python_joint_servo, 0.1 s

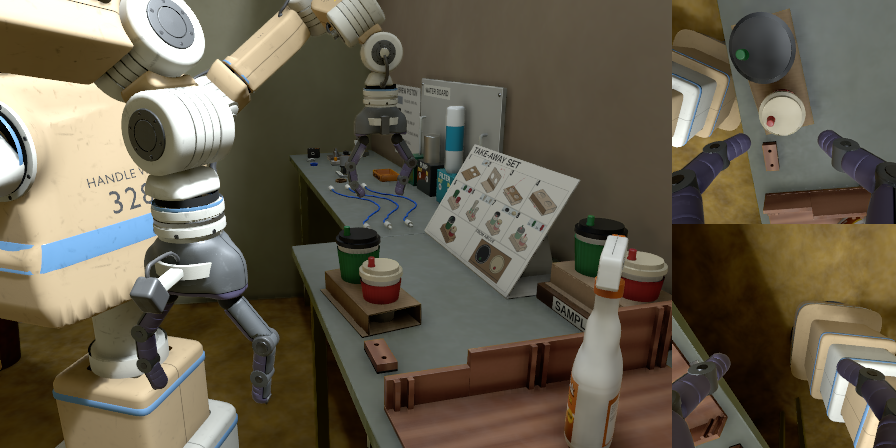R joints 134 41 -121 122 -72 25 -17, 340 -287 194, 0 0 -100, -100 -6 0, 88, tips 0 -53 146, 0 52 146. L joints 141 31 -125 108 -71 37 7, 374 270 246, 0 0 -100, 89 45 -1, 55, tips 0 36 146, 0 -35 147. Torso joints 477. Base. Camera 594 -671 487, -29 91 -30, 95 30 -2
right.servo_j([2.337, 0.711, -2.113, 2.123, -1.260, 0.443, -0.304])
right.gripper.move(0.088)
right.move_thumb(0.000, -0.053, 0.146)
right.move_index(0.000, 0.052, 0.146)
left.servo_j([2.452, 0.547, -2.188, 1.882, -1.244, 0.639, 0.114])
left.gripper.move(0.055)
left.move_thumb(0.000, 0.036, 0.146)
left.move_index(0.000, -0.035, 0.147)
torso.move(0.477)
base.move(0.000, 0.000, 0.000)

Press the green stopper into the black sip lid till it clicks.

finish()
